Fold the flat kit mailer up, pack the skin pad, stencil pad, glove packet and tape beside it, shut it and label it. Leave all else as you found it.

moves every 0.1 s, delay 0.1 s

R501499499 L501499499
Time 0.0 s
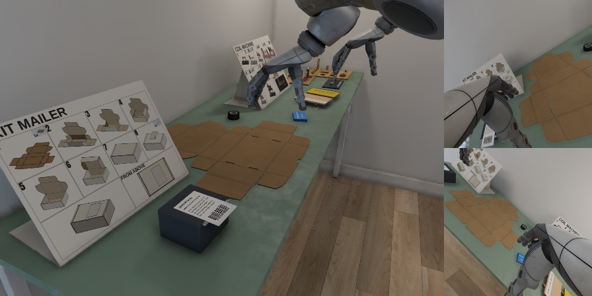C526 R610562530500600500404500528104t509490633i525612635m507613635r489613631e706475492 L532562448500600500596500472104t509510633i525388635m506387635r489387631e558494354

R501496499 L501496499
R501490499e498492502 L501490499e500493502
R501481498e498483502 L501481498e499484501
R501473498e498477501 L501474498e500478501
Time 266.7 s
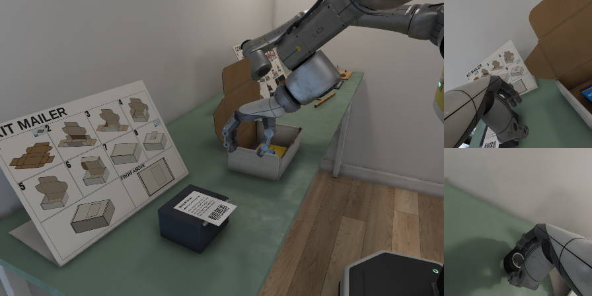C526 R509610575498600501431498572042t514520634i525578636m507578635r489571631e601516577 L512583429486599505595515471048t513482634i525417635m507417635r488416631e563483352

R536466491t501518497e521467513
R550475487t501518497
R558481485t501518497
R560482484t501518496
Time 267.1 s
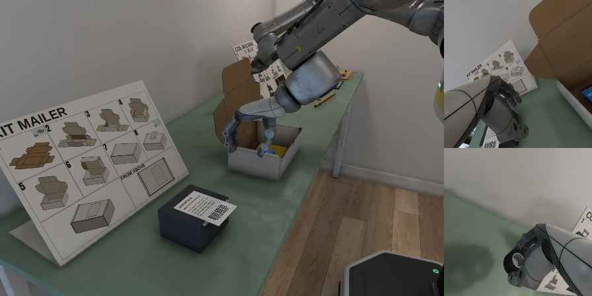C526 R521596571497600502430497572042t514520634i525578636m507578635r489571631e610502583 L513583428486599505595515471048t513482634i525417635m507417635r488416631e563483352

R558484480t501518496
R556486474t501518497
R548488463500498498500t501518497
R539491454500495498500t501518497e498488494
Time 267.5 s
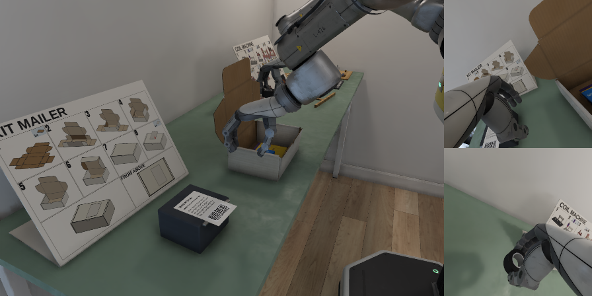C526 R544589563497600501430497572042t514521634i525578636m507578635r489571631e623493589 L513583429486599505595515471048t513482634i525417635m507417635r488416631e563483352

R529495445500493499500t501518497e484491486
R520498441500493499500t501518497e473494479
R510500438500492499500t500518497e464497472
R500500438500491499500t500518496e460500466
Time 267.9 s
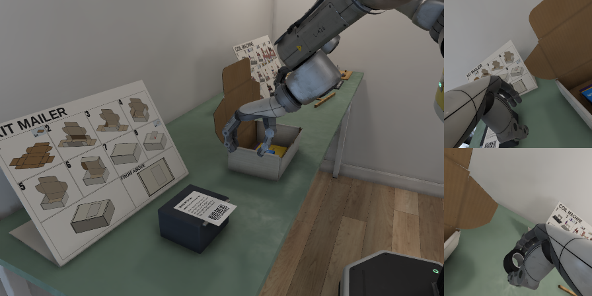C526 R557587543497600502425497566042t514520634i525578636m507578635r489571631e619489585 L513583429486599505595515471048t513482634i525417635m507417635r488416631e563483352

R488501440499491499500t500518496e460503463
R478502443499491499500t500518496
R471503446499491499500t500518497m500494499
R468503448500491500500t500518497
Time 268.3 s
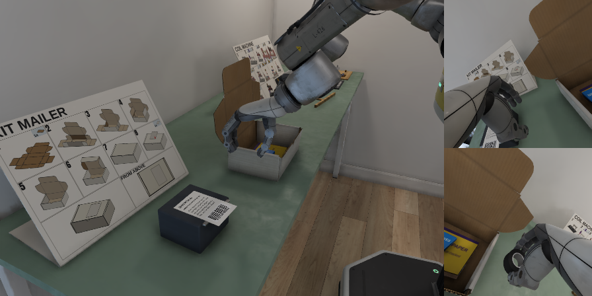C526 R553587518498600501417498556042t514521634i525578636m507578635r489571631e603489570 L513583428486599505595515471048t513482634i525417635m507417635r488416631e563483352

R467503449500491501500t500518497
R469502452499492501500t500518496
R480501470499495501500t500518496
R492500489t500518496
